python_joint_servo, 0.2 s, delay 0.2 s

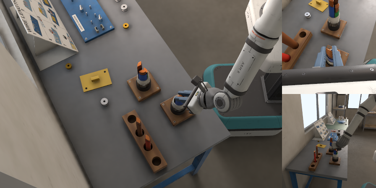R joints -56 41 108 -65 52 -40, 483 338 166, 60 -39 -70, -54 -84 0, 15. Torso joints 576. Camera 586 824 1268, 3 -41 -91, -100 1 -4
arm.servo_j([-0.974, 0.723, 1.886, -1.133, 0.915, -0.694])
arm.gripper.move(0.015)
torso.move(0.576)

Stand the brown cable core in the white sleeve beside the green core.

arm.servo_j([-0.970, 0.725, 1.885, -1.126, 0.910, -0.704])
arm.gripper.move(0.035)
